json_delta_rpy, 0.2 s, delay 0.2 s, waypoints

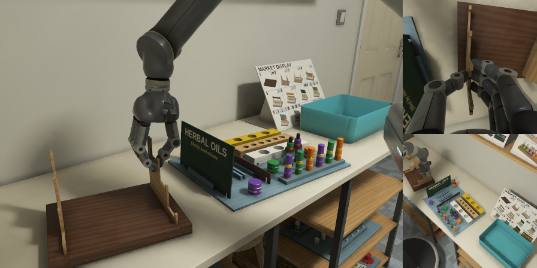R 668 -53 128, 5 9 -99, 70 71 10, 0, tips 0 -13 175, 30 10 177, 0 10 177, -30 9 177. Base. Camera 297 629 475, 32 -89 -34, -94 -34 0

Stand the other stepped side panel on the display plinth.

{"arm": {"position": {"x": 0.1, "y": 0.1, "z": 4.8}, "rotation": {"roll": 0.1, "pitch": 0.1, "yaw": 0.0}, "grip": 0.03, "thumb": {"thumb_x": 0.0, "thumb_y": -3.4, "thumb_z": 0.3}, "index": {"index_x": 0.0, "index_y": 3.0, "index_z": 0.3}, "middle": {"middle_x": 0.0, "middle_y": 2.9, "middle_z": 0.3}, "ring": {"ring_x": 0.0, "ring_y": 3.0, "ring_z": 0.3}}}
